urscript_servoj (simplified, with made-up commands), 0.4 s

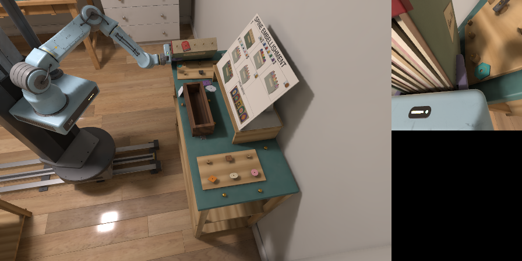R joints -82 76 -51 97 47 -58 -94, 570 502 849, 88 48 0, 38 -70 -60, 68. Torso joints 458. Base. Camera 947 -478 1670, -14 54 -83, 95 31 4
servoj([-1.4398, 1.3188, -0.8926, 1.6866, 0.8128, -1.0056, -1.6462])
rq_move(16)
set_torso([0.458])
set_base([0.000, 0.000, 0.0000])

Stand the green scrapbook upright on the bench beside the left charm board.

servoj([-1.4804, 1.3557, -0.9538, 1.6794, 0.8399, -0.9817, -1.7677])
rq_move(49)
set_base([0.000, 0.000, -0.0001])
